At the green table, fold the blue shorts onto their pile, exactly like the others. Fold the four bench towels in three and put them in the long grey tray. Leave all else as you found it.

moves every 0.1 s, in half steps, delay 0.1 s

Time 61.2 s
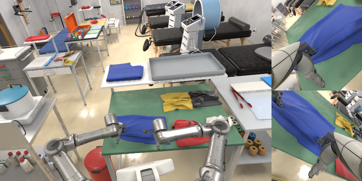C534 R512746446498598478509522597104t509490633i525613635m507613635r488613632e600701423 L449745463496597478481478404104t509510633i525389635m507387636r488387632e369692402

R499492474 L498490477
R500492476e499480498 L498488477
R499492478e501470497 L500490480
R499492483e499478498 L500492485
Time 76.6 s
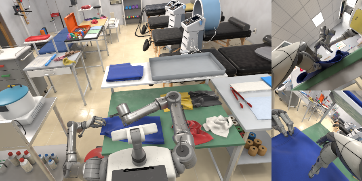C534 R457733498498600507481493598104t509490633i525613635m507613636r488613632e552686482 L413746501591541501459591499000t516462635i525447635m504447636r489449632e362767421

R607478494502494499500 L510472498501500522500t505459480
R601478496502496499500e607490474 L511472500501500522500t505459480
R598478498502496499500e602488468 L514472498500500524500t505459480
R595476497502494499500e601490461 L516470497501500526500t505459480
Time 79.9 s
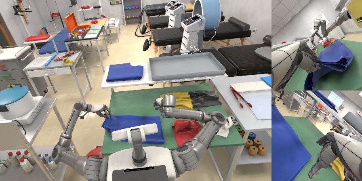C534 R521720497496599513470486594104t509490633i525613635m507613636r489613632e609716456 L426728502553585501415553499000t516462635i525447635m504448636r489449632e351739432

R513500520498504501500 L523474498499500513500t505459480
R526502534497506499500 L537460499500500520500t505459480
R537502543497510499500 L548450499500500524500t505459480
R546502543497512499500 L552448499501500526500t505459480
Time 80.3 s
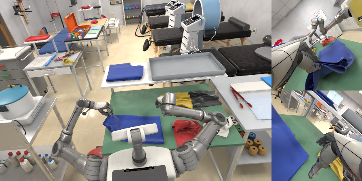C534 R526720504497599512474488596104t509490633i525613635m507613636r489613632e611716455 L432722502542591500409542499000t516462635i525447635m504448636r489449632e353730439

R551502536498512501500 L552450499501500526500t505459480
R556502528500510500500 L549452498500500524500t505459480
R562502521499508498500 L549452498501498522500t505460480
R572502514499508498500 L549456498502498519500t505460480
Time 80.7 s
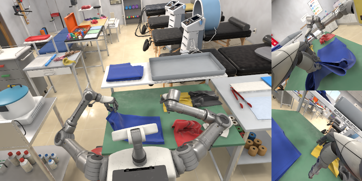C534 R538721511498599510481490598104t509490633i525613635m507613636r489613632e616715449 L442712502524597500403524498000t516462635i525447635m504448636r489449632e359717450

R582502512500508500500 L548458499501500517500t505460480
R588502511500508500500 L546460499500500515500t505460480
R592502509500508500500 L548462499500500515500t505460480
R593502507500508500500 L545468498500500515500t505460480
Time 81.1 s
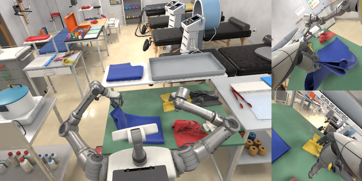C534 R556722514499600509487491599104t509490633i525613635m507613636r489613632e625714437 L452704502512599500401512498000t516462635i525447635m504448636r489449632e367707458

R592500505500508500500 L545472498502500514500t505460480
R588498500499506498500 L543476498501500513500t505460480
R586498497499504498500 L546476499500500511500t505460480
R585498495500504500500 L544480500500500511500t505460480
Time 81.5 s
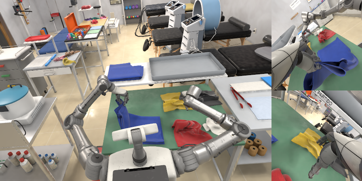C534 R576722514499600509491491599104t509490633i525613635m507613636r489613632e632711423 L461699502503600500400503498000t516462635i525447635m504448636r489449632e377699465

R586498492500504500500 L543482498500500511500t505460480
R586498488500504500500 L545484498500500511500t505460480
R583498485500504500500 L541486499502500510500t505460480
R568496485501504497500 L534490498501500508500t505460480
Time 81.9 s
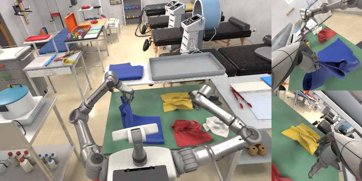C534 R594722512498600509494491599104t509490633i525613635m507613636r489613632e637706410 L471696503494600500400494499000t516462635i525447635m504448636r489449632e386693469

R547496488 L523494498501500506500t505460480
R523496492499502498500 L510496498t505460480
R507498497 Lt505460480
Lt505460480
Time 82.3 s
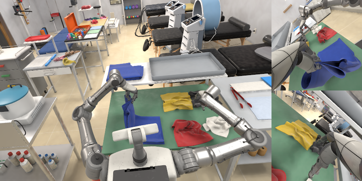C534 R601722511499600509495491600104t509490633i525613635m507613636r489613632e638705406 L474696503491600500400491499000t516462635i525447635m504448636r489449632e390691470

Lt505460480
Lt505460480
Lt505460480
Lt505460480
L497500497t505460480
Lt505460480
L497498497t505460480
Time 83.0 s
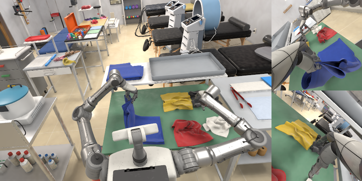C534 R601722511500600508495492600104t509490633i525613635m507613636r489613632e638705406 L474696503491600500400491499000t516462635i525447635m504448636r489449632e389691470

Lt505460480
Lt505460480
Lt505460480
Lt505460480
Lt505460480
Lt505460480
L502498499501500502500t505460480
L515500500500500504500t505460480
L532504499500500509500t505460480
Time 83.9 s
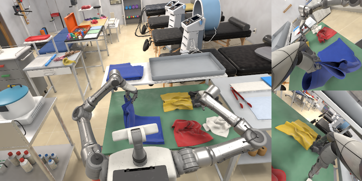C534 R601722511500600508495492600104t509490633i525613635m507613636r489613632e638705406 L475696503490599500401490499000t516462635i525447635m504448636r489449632e391691471

L550510500499500513500t505460480
L561514499501500517500t505460480
L565518497501500517500t505460480
L563520498501500517500t505460480
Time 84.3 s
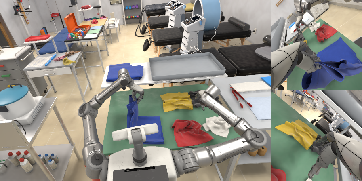C534 R601722511500600508495492600104t509490633i525613635m507613636r489613632e638705406 L487699503479598499402479499000t516462635i525447635m504448636r489449632e404687475

L561524499500500515500t505460480
L559526500502500514500t505460480
L556530497501500513500t505460480e562492507
L554534498501500513500t505460480
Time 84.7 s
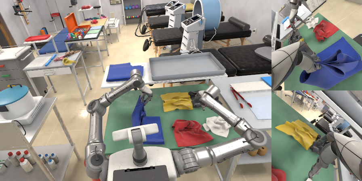C534 R601722511500600508495492600104t509490633i525613635m507613636r489613632e638705406 L499705503468595499405468499000t516462635i525447635m504448636r489449632e418685477

L554540498501500513500t505460480
L554542498501500513500t505460480
L551540497501500513500t505460480
L549542498503500512500t505460480
